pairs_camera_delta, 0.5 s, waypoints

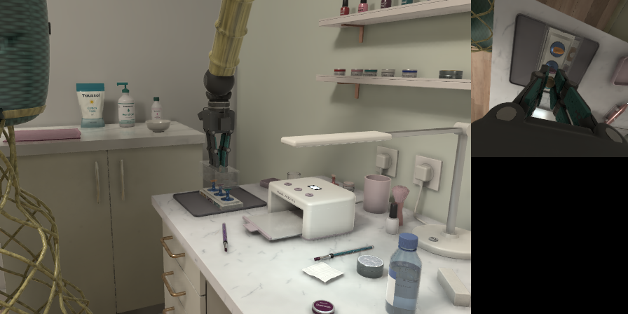R -51 8 1185, -2 98 21, 89 -8 45, 14. Camera 394, 1 -98 -22

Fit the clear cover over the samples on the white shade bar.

position x=+4 y=+29 z=+9 rotation rx=+0.3 ry=+0.1 rz=-0.3 grip=-14
